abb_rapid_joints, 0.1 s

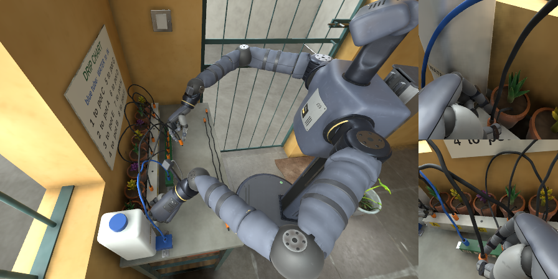R joints 87 20 -96 77 97 -36 57, 603 91 165, -32 63 -70, 95 25 -20, 1, tips 15 35 124, 16 59 125, 7 45 63, -10 43 55, -22 42 51. L joints 86 56 -110 99 27 -67 156, 648 361 93, 61 -19 -77, -29 -96 0, 8, tips 15 -31 124, 16 -62 125, 6 -44 69, -10 -40 62, -22 -40 56. Torso joints 655. Base. Camera 445 585 751, 5 -66 -75, -99 -14 6
T_ROB_R: MoveAbsJ [86.5,19.9,-95.7,77.2,97.0,-36.2,57.1], vmax, fine, tool0;
T_ROB_R: g_MoveTo 1.4;
T_ROB_R: Set_thumb [15.4,35.2,123.6];
T_ROB_R: Set_index [15.8,58.6,124.7];
T_ROB_R: Set_middle [6.5,44.7,62.5];
T_ROB_R: Set_ring [-10.4,43.4,55.4];
T_ROB_R: Set_little [-22.3,42.4,50.6];
T_ROB_L: MoveAbsJ [86.2,55.7,-110.0,98.8,27.2,-67.0,155.7], vmax, fine, tool0;
T_ROB_L: g_MoveTo 7.6;
T_ROB_L: Set_thumb [15.4,-30.6,124.4];
T_ROB_L: Set_index [16.0,-62.4,124.9];
T_ROB_L: Set_middle [6.2,-44.0,69.1];
T_ROB_L: Set_ring [-9.7,-40.1,61.7];
T_ROB_L: Set_little [-21.7,-39.8,56.2];
Set_torso [654.9];
Set_base [0.0,0.0,0.0];

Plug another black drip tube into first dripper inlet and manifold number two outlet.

T_ROB_R: g_MoveTo 0.0;
T_ROB_R: Set_thumb [16.0,46.8,119.7];
T_ROB_R: Set_index [17.7,46.3,120.1];
T_ROB_R: Set_middle [6.5,44.6,62.8];
T_ROB_R: Set_ring [-10.6,43.6,55.0];
T_ROB_R: Set_little [-21.9,42.5,50.8];
T_ROB_L: MoveAbsJ [86.2,55.7,-110.1,98.8,27.1,-67.0,155.7], vmax, fine, tool0;
T_ROB_L: g_MoveTo 7.5;
T_ROB_L: Set_thumb [15.0,-30.6,124.4];
T_ROB_L: Set_index [15.9,-62.1,124.8];
T_ROB_L: Set_middle [6.2,-44.0,71.1];
T_ROB_L: Set_ring [-9.7,-40.4,65.2];
T_ROB_L: Set_little [-21.7,-39.8,58.2];
Set_base [0.1,0.0,0.0];
